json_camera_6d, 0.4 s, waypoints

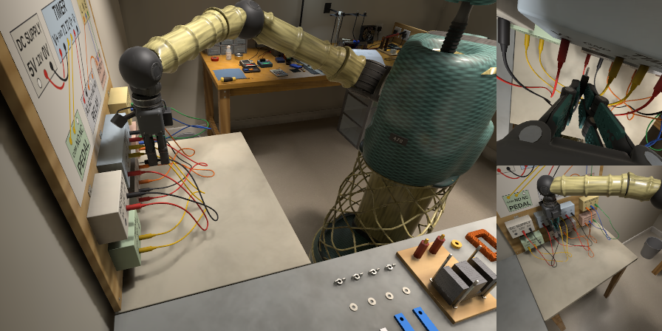R -234 -23 758, -3 79 61, -29 -59 76, 10. Base. Camera 676, 3 -80 -61
{"arm": {"position": [-0.234, -0.023, 0.758], "rotation": [-0.958, 0.152, -0.243, -0.286, -0.588, 0.757], "gripper": 0.010}, "base": [0.000, 0.000, 0.000]}

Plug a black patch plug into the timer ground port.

{"arm": {"position": [-0.253, -0.018, 0.751], "rotation": [-0.958, 0.153, -0.243, -0.286, -0.587, 0.757], "gripper": 0.000}, "base": [0.000, 0.000, 0.000]}
